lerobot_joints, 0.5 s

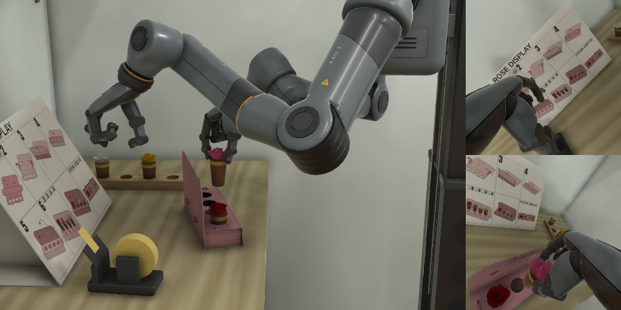R joints -2 5 -60 113 -39 -102 89, 389 -3 172, 10 9 -99, 79 -61 3, 18, tips 16 22 124, 25 68 125, 6 44 64, -13 42 57. L joints 19 39 -29 118 26 -83 38, 554 178 236, -8 1 -100, -99 12 8, 28, tips 18 -16 108, 27 -77 109, 6 -44 75, -13 -40 67. Torso joints 793. Base. Camera 191 1409 618, 11 -95 -30, -99 -11 -1
{"right_j1.pos": -2.2, "right_j2.pos": 5.2, "right_j3.pos": -60.0, "right_j4.pos": 113.5, "right_j5.pos": -39.5, "right_j6.pos": -102.4, "right_j7.pos": 88.8, "right_grip.pos": 19, "right_thumb_x.pos": 15.8, "right_thumb_y.pos": 21.6, "right_thumb_z.pos": 123.6, "right_index_x.pos": 25.4, "right_index_y.pos": 67.9, "right_index_z.pos": 125.1, "right_middle_x.pos": 5.6, "right_middle_y.pos": 44.5, "right_middle_z.pos": 63.9, "right_ring_x.pos": -13.5, "right_ring_y.pos": 42.1, "right_ring_z.pos": 56.7, "left_j1.pos": 19.2, "left_j2.pos": 39.1, "left_j3.pos": -28.8, "left_j4.pos": 117.9, "left_j5.pos": 26.0, "left_j6.pos": -83.5, "left_j7.pos": 37.9, "left_grip.pos": 29, "left_thumb_x.pos": 17.6, "left_thumb_y.pos": -15.8, "left_thumb_z.pos": 107.8, "left_index_x.pos": 26.7, "left_index_y.pos": -76.9, "left_index_z.pos": 108.5, "left_middle_x.pos": 5.6, "left_middle_y.pos": -43.9, "left_middle_z.pos": 74.9, "left_ring_x.pos": -13.1, "left_ring_y.pos": -39.9, "left_ring_z.pos": 66.6, "t1.pos": 792.5, "forward.pos": 0.0, "left.pos": 0.0, "turn_left.pos": 0.0}

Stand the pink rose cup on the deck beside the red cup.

{"right_j1.pos": -2.4, "right_j2.pos": 5.5, "right_j3.pos": -59.0, "right_j4.pos": 108.4, "right_j5.pos": -38.3, "right_j6.pos": -97.5, "right_j7.pos": 91.6, "right_grip.pos": 3, "right_thumb_x.pos": 17.9, "right_thumb_y.pos": 33.1, "right_thumb_z.pos": 121.7, "right_index_x.pos": 24.5, "right_index_y.pos": 55.5, "right_index_z.pos": 121.9, "right_middle_x.pos": 5.6, "right_middle_y.pos": 44.0, "right_middle_z.pos": 64.2, "right_ring_x.pos": -13.4, "right_ring_y.pos": 42.2, "right_ring_z.pos": 56.7, "left_j1.pos": 19.3, "left_j2.pos": 39.1, "left_j3.pos": -28.8, "left_j4.pos": 117.8, "left_j5.pos": 26.0, "left_j6.pos": -83.5, "left_j7.pos": 38.0, "left_grip.pos": 29, "left_thumb_x.pos": 17.6, "left_thumb_y.pos": -16.0, "left_thumb_z.pos": 107.9, "left_index_x.pos": 26.7, "left_index_y.pos": -77.0, "left_index_z.pos": 108.5, "left_middle_x.pos": 5.6, "left_middle_y.pos": -43.9, "left_middle_z.pos": 75.4, "left_ring_x.pos": -13.2, "left_ring_y.pos": -39.8, "left_ring_z.pos": 66.6, "t1.pos": 792.5, "forward.pos": 0.1, "left.pos": 0.0, "turn_left.pos": 0.0}
